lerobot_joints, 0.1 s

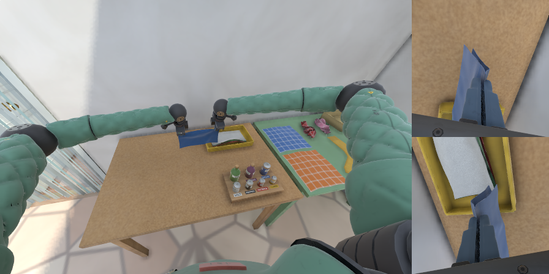R joints 91 49 -107 109 66 -65 -22, 805 -228 195, 34 0 -94, -94 0 -34, 2. L joints 80 28 -93 101 -120 80 -14, 809 -5 190, 33 0 -94, 94 -1 33, 2. Torso joints 790. Base. Head -12 42. Camera 148 -20 755, 72 -15 -68, -21 -98 0
{"right_j1.pos": 91.2, "right_j2.pos": 48.7, "right_j3.pos": -107.2, "right_j4.pos": 108.8, "right_j5.pos": 65.8, "right_j6.pos": -65.4, "right_j7.pos": -22.4, "right_grip.pos": 2, "left_j1.pos": 79.7, "left_j2.pos": 28.0, "left_j3.pos": -92.7, "left_j4.pos": 101.4, "left_j5.pos": -119.9, "left_j6.pos": 79.6, "left_j7.pos": -13.6, "left_grip.pos": 2, "t1.pos": 789.9, "forward.pos": 0.0, "left.pos": 0.0, "turn_left.pos": 0.0, "pan.pos": -12.0, "tilt.pos": 42.0}

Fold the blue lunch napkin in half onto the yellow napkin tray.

{"right_j1.pos": 91.7, "right_j2.pos": 51.1, "right_j3.pos": -107.5, "right_j4.pos": 105.6, "right_j5.pos": 65.9, "right_j6.pos": -62.8, "right_j7.pos": -27.3, "right_grip.pos": 2, "left_j1.pos": 79.8, "left_j2.pos": 22.9, "left_j3.pos": -92.4, "left_j4.pos": 95.9, "left_j5.pos": -121.5, "left_j6.pos": 78.7, "left_j7.pos": -13.6, "left_grip.pos": 0, "t1.pos": 787.0, "forward.pos": -0.1, "left.pos": 0.0, "turn_left.pos": 0.0, "pan.pos": -12.0, "tilt.pos": 42.0}
